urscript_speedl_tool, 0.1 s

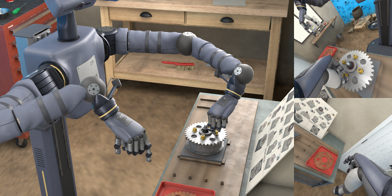R -66 724 1004, 0 100 0, 91 0 -42, 56, tips 15 -1 125, 15 95 126, 6 44 74, -10 40 65, -22 39 59. L 220 857 1319, 0 100 0, 79 0 61, 0, tips 15 -36 124, 16 -59 125, 7 -44 68, -10 -40 60, -21 -40 54. Base. Camera 1826, -2 48 88, 100 4 0

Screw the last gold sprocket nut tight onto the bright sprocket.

speedl(in_tool([0.000, 0.000, 0.000, 0.00, 0.00, 0.00]), a=5) # right
rq_move(106) # right
set_thumb([0.000, 0.000, 0.000]) # right
set_index([0.000, 0.000, 0.000]) # right
set_middle([0.000, 0.000, 0.000]) # right
set_ring([0.000, 0.000, 0.000]) # right
set_little([0.000, 0.000, 0.000]) # right
speedl(in_tool([0.000, 0.000, 0.000, -0.03, -0.02, 1.94]), a=5) # left
rq_move(255) # left
set_thumb([0.000, 0.000, 0.000]) # left
set_index([-0.001, 0.012, -0.001]) # left
set_middle([0.000, 0.000, 0.000]) # left
set_ring([0.000, 0.000, 0.000]) # left
set_little([-0.003, -0.010, -0.013]) # left
set_base([0.000, 0.000, 0.00])
